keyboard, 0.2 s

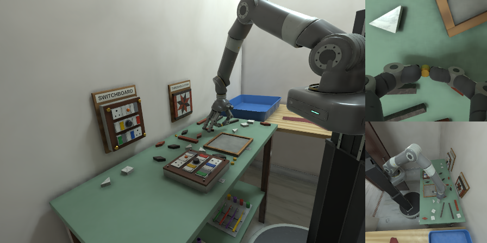R 214 435 1116, 0 100 0, -91 0 -40, 10, tips 0 -19 157, 30 110 168, 0 14 159, -30 109 169. Base. Camera 1291, -2 33 94, 100 8 0

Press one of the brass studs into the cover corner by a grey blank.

> a10 r32 s14 e2 x10 index 0 -5 3 ring 0 -3 1
